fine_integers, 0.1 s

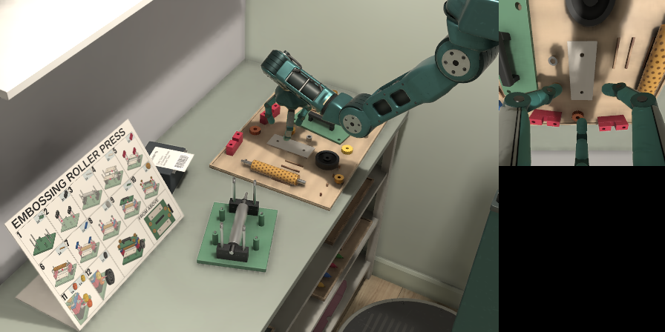R 546 -128 79, 11 0 -99, 50 87 6, 72, tips 0 -44 153, 38 22 153, -38 22 152. Base. Camera -133 1345 1303, 36 -67 -65, -88 -48 1
54571,-12795,7875,7860,29269,479,7202,0,-4404,15256,3849,2222,15271,-3849,2222,15226,0,0,0

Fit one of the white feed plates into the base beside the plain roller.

54576,-12799,6517,7990,29233,473,7249,0,-4370,15256,3861,2267,15274,-3860,2267,15229,-1,0,2
